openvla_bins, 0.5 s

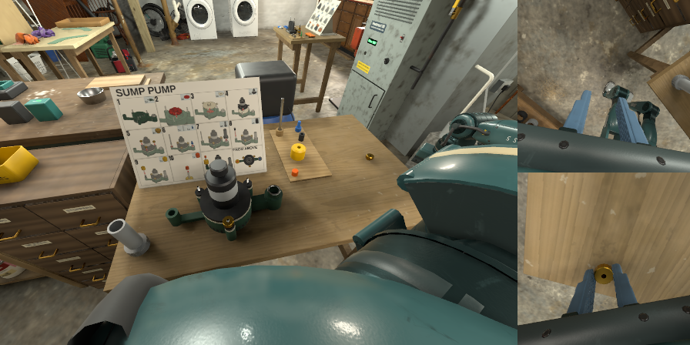R 507 34 601, 0 69 72, -67 -53 51, 25. L -495 162 151, 0 69 73, 67 -54 51, 36. Base. Head -31 47. Camera 486, 0 -68 -73

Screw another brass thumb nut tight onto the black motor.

128 116 115 128 128 128 1 128 128 128 128 128 128 84 128 128 128 128 128
